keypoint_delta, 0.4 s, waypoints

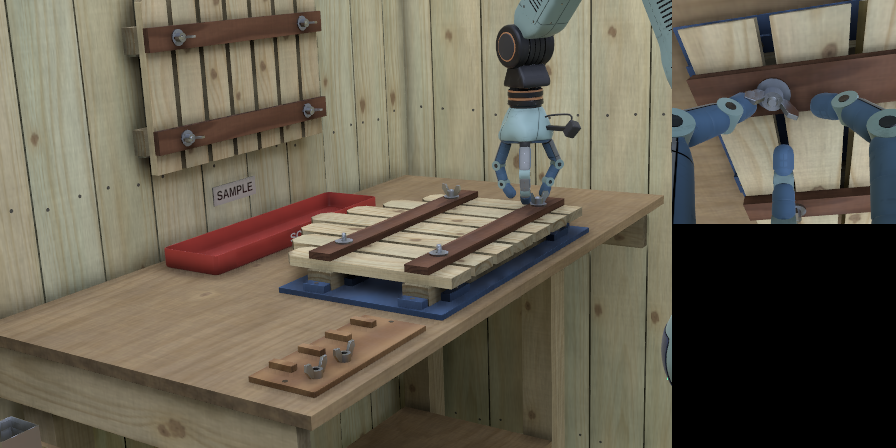R 309 379 1688, 0 100 -1, -96 0 -29, 47, tips 0 -32 147, 27 16 147, -27 15 146. Base. Camera 467, -1 24 97, 100 6 0

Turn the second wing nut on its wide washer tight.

R506501508503500459495500541t500500500i500500500m500500500
